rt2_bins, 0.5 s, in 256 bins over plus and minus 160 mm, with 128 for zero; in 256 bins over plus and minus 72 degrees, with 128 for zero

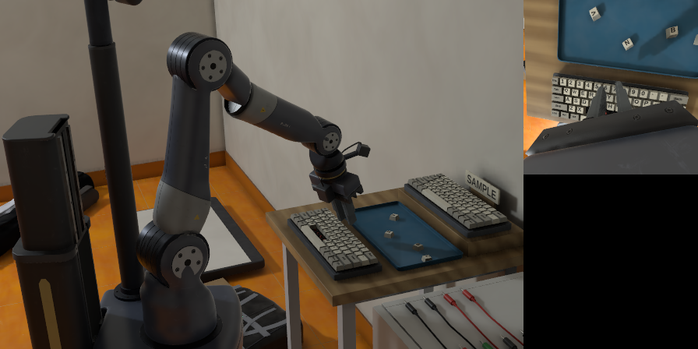R 410 260 64, 24 23 -94, 67 -74 -1, 20. Camera 300 -1348 816, -4 93 -37, 100 2 -6

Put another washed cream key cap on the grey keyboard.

0 206 78 127 129 128 196 209
